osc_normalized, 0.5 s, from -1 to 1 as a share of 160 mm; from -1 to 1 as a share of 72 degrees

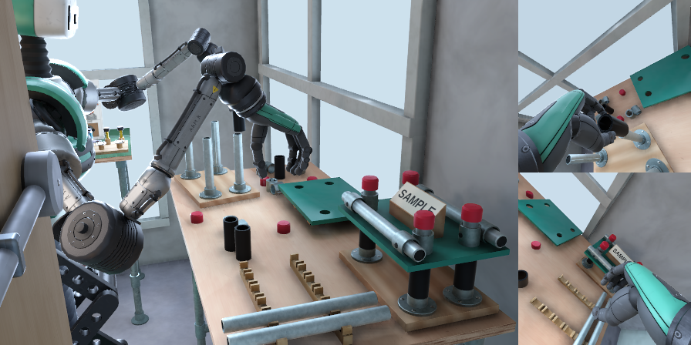R 463 -350 282, 0 0 -100, 99 16 0, 44, tips 15 18 125, 21 77 126, 3 76 126, -13 77 122, -28 79 109. L 541 238 292, 1 1 -100, -98 -19 -1, 18, tips 16 -23 124, 15 -68 125, 6 -44 63, -10 -43 56, -22 -42 51. Base. Camera 183 -1182 566, 27 91 -32, 96 -29 -3

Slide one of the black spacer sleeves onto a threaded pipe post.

[0.000, 0.000, 0.000, 0.000, 0.000, 0.000, 0.08, 0.000, 0.000, 0.000, 0.000, 0.000, 0.000, 0.000, 0.000, 0.000, 0.000, 0.000, 0.000, 0.000, 0.000, 0.000, -0.007, 0.051, -0.003, 0.000, -0.004, 0.017, 0.94, -0.007, 0.001, -0.005, 0.000, 0.000, 0.000, 0.000, -0.006, -0.002, 0.000, 0.000, 0.000, 0.000, 0.000, 0.000, 0.000, 0.000, 0.000]
